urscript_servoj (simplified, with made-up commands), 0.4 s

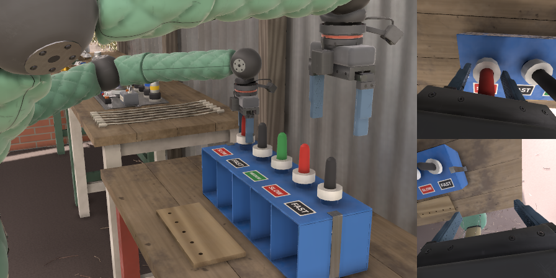R joints -23 133 32 95 129 -88 25, 721 -439 399, 0 0 -100, 0 -100 0, 110. L joints 101 38 -91 90 99 -96 43, 850 169 192, 0 0 -100, -18 -98 0, 63. Torso joints 472. Base. Camera 237 -1101 611, 35 89 -29, 93 -37 -2
right: servoj([-0.3942, 2.3149, 0.5652, 1.6647, 2.2454, -1.5446, 0.4443])
right: rq_move(0)
left: servoj([1.7690, 0.6580, -1.5853, 1.5748, 1.7237, -1.6748, 0.7434])
left: rq_move(108)
set_torso([0.472])
set_base([0.000, 0.000, 0.0000])

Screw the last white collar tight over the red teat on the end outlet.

left: servoj([1.7967, 0.6577, -1.6282, 1.5775, 1.7413, -1.6451, 1.6578])
set_base([0.000, 0.000, 0.0001])
